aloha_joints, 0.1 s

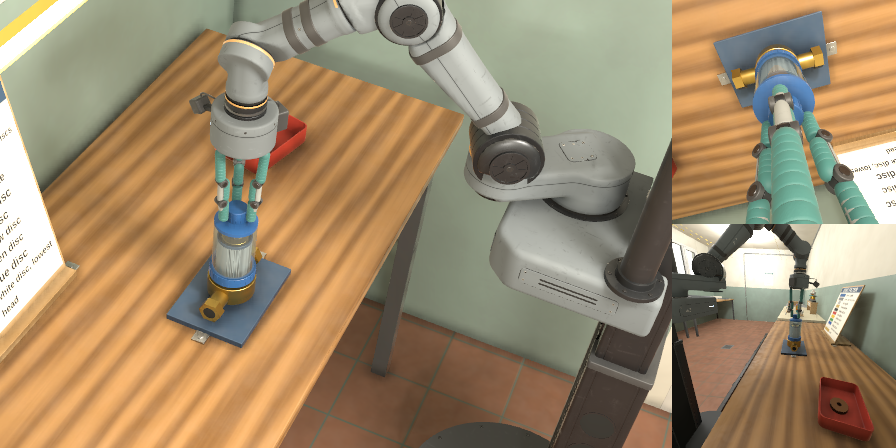R joints -38 16 33 92 -17 64 156, 553 241 202, 0 0 -100, -47 88 0, 34. Torso joints 826. Camera 17 1475 1394, 21 -71 -67, -92 -38 12
[-0.656, 0.280, 0.578, 1.612, -0.302, 1.114, 2.721, 0.27, 0.826]

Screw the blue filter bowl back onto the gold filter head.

[-0.652, 0.278, 0.586, 1.598, -0.299, 1.128, 2.723, 0.21, 0.826]
